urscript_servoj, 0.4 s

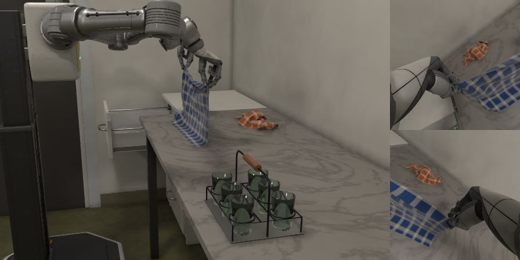R joints 78 63 -82 127 50 -74 89, 616 -167 1045, -6 0 -100, 100 0 -6, 0, tips 17 40 135, 26 54 136, 6 53 135, -11 46 60. L joints 50 61 -44 127 50 -89 66, 616 241 1067, -6 0 -100, -100 0 6, 0, tips 17 -44 135, 26 -54 135, 8 -52 136, -11 -47 61. Torso joints 774. Base. Camera 140 -1779 1319, 24 93 -26, 97 -25 0
servoj([1.3527, 1.1011, -1.4385, 2.2181, 0.8752, -1.2891, 1.5583]) # right
rq_move(255) # right
set_thumb([0.017, 0.040, 0.135]) # right
set_index([0.026, 0.054, 0.136]) # right
set_middle([0.006, 0.053, 0.135]) # right
set_ring([-0.011, 0.046, 0.060]) # right
servoj([0.8729, 1.0613, -0.7628, 2.2099, 0.8796, -1.5617, 1.1585]) # left
rq_move(255) # left
set_thumb([0.017, -0.044, 0.135]) # left
set_index([0.026, -0.054, 0.135]) # left
set_middle([0.008, -0.052, 0.136]) # left
set_ring([-0.011, -0.047, 0.061]) # left
set_torso([0.774])
set_base([0.000, 0.000, 0.0000])

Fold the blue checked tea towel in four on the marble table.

servoj([1.2966, 1.0325, -1.4604, 2.0748, 0.7909, -1.2165, 1.5214]) # right
set_thumb([0.019, 0.057, 0.129]) # right
set_index([0.024, 0.046, 0.133]) # right
set_middle([0.006, 0.046, 0.131]) # right
set_ring([-0.011, 0.047, 0.061]) # right
servoj([0.8584, 1.0029, -0.8255, 2.0783, 0.7763, -1.4557, 1.1143]) # left
set_thumb([0.019, -0.060, 0.129]) # left
set_index([0.023, -0.045, 0.132]) # left
set_middle([0.006, -0.045, 0.132]) # left
set_ring([-0.011, -0.046, 0.061]) # left
set_base([0.000, 0.000, -0.0001])
